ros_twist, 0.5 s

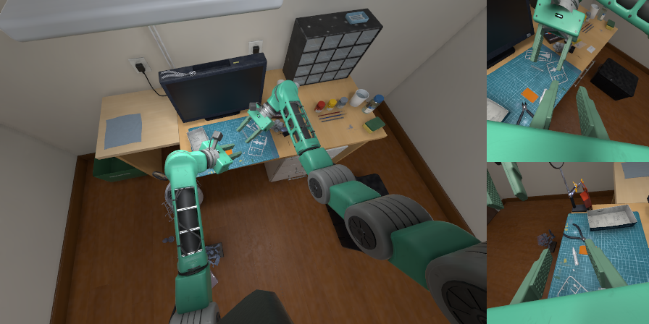R 547 -248 166, 4 82 -58, 100 -5 0, 60. L 481 -173 229, 6 -78 -62, -100 -7 0, 32. Base. Camera 245 -33 800, 29 -21 -93, -59 -81 0

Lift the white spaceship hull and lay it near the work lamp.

right_twist: {linear: {x: 0.000, y: 0.000, z: -0.089}, angular: {x: 0.00, y: 0.00, z: 0.00}}
right_gripper: {position: 0.060}
left_twist: {linear: {x: 0.000, y: 0.000, z: -0.089}, angular: {x: 0.00, y: 0.00, z: 0.00}}
left_gripper: {position: 0.032}
cmd_vel: {linear: {x: 0.000, y: 0.000}, angular: {z: 0.000}}
